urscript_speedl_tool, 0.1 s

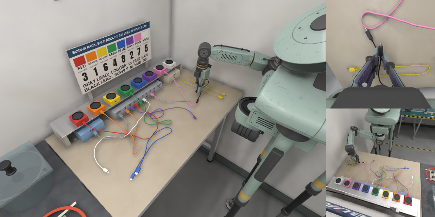R 217 670 925, 0 100 0, -70 0 71, 10. Base. Camera 1582, 0 67 74, 100 1 0

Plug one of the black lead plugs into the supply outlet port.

speedl(in_tool([-0.007, 0.055, -0.009, -0.02, -0.01, 0.68]), a=5)
rq_move(255)
set_base([0.000, 0.000, 0.00])
